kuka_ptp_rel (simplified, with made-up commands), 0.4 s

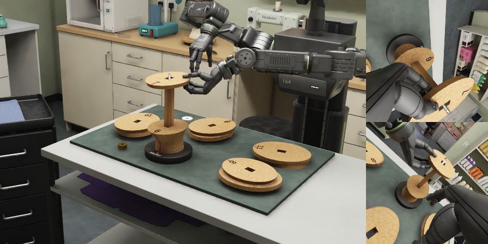R joints 138 63 -112 122 88 -77 58, 468 -236 1123, 0 0 -100, 100 0 0, 81, tips 13 -11 103, 20 89 104, 6 90 105, -8 33 56, -18 33 50. L joints 102 7 -95 69 -96 32 13, 661 -170 1128, 55 -82 12, -16 3 99, 10, tips 13 -25 105, 18 -48 106, 3 -47 106, -10 -44 102, -23 -43 92. Torso joints 674. Base. Camera 1923 733 1591, -76 -54 -36, -59 81 2

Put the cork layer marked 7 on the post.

R: PTP_REL {A1 0.03, A2 0.14, A3 0.02, A4 0.08, A5 0.01, A6 -0.06, A7 -0.06}
L: PTP_REL {A1 -0.84, A2 -0.22, A3 -0.62, A4 -0.02, A5 -1.09, A6 -0.91, A7 0.71}
L: GRIP(16.0)
L: SET_thumb({thumb_x 0.2, thumb_y 6.4, thumb_z 0.6})
L: SET_index({index_x -0.1, index_y -5.6, index_z 0.2})
L: SET_middle({middle_x -0.1, middle_y -4.3, middle_z 0.3})
L: SET_ring({ring_x 0.1, ring_y -4.1, ring_z 0.2})
L: SET_little({little_x -0.3, little_y -4.3, little_z 0.4})
